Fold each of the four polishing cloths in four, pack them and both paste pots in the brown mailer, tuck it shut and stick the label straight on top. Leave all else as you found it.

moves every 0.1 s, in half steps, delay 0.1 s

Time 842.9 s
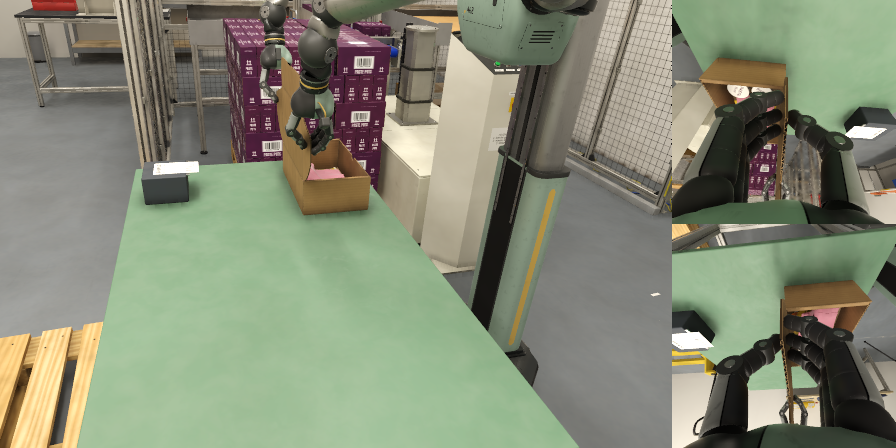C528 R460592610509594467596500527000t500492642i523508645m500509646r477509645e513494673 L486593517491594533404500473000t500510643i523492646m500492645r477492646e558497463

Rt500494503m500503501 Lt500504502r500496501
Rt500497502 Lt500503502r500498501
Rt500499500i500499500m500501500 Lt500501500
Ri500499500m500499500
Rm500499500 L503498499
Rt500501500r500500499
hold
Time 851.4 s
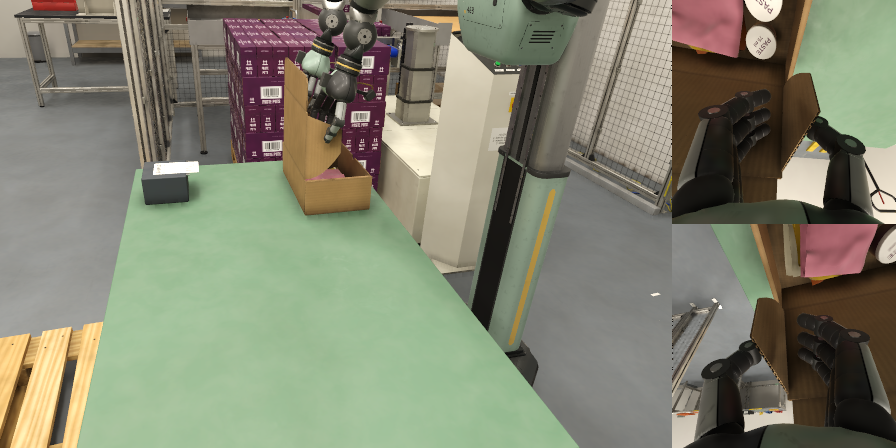C528 R478592598466594494516500401032t500474645i523524647m500523647r477524647e511495669 L495592535469594487537500407032t500526645i523476647m500476647r477477647e544487486

Rt500502500
R499498497 L500500500 B498500500
R495498496 L494500498 B496500500
R493498497 L493498497 B494500500
R491498496t500500499 L489496496 B493500500
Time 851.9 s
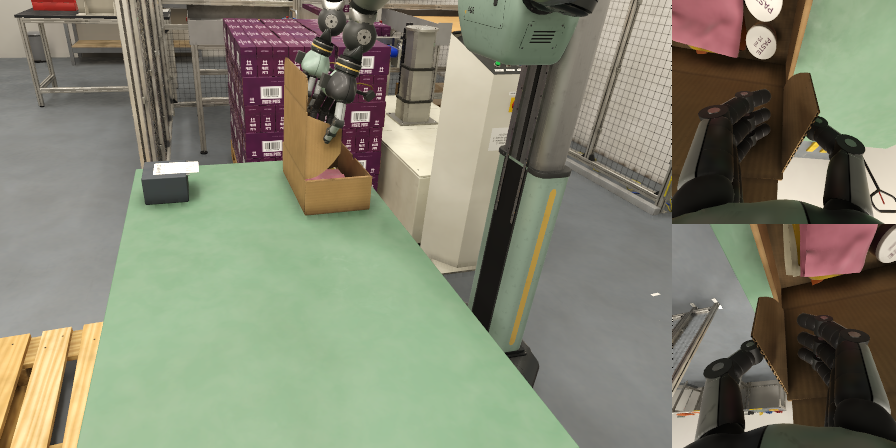C528 R478592598466594494516500401031t500475645i523524647m500523647r477524647e511495668 L495593535469594487537500407031t500526645i523476647m500476647r477477647e544487486

R487498495500498500500 L485498494t500500499 B491500500
R481498493e495496485 L481498494 B489500500
R477498493 L479498494 B487500500
R477496493 L479498494 B486500500
R477498493 L477500493e496498509 B485500500
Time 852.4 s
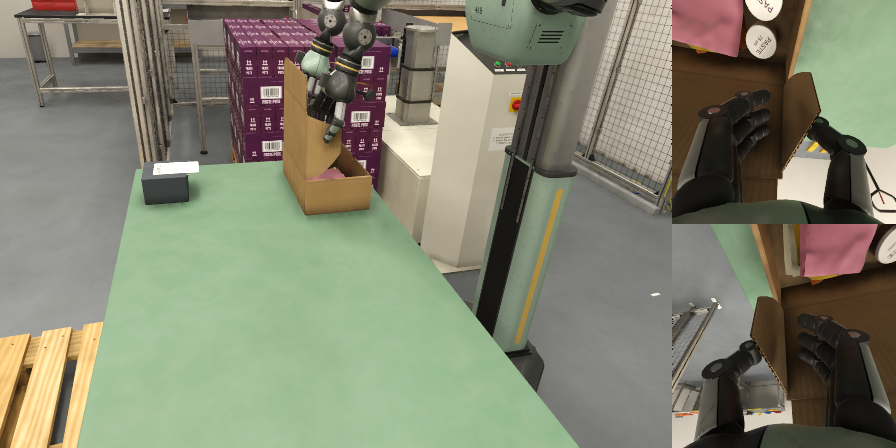C528 R478592598467594494517500401032t500474645i523524647m500523647r477524647e516494668 L495592535469594487537500407032t500526645i523476647m500476647r477477647e549488488

R475498492t500500501 L473498491e496498509 B484500500
R473498491 L473498491 B484500500
R473498491 L474498494 B485500500
R473498491 L473498493t500500501 B485500500
R473498491t500501499 L473498491 B485500500
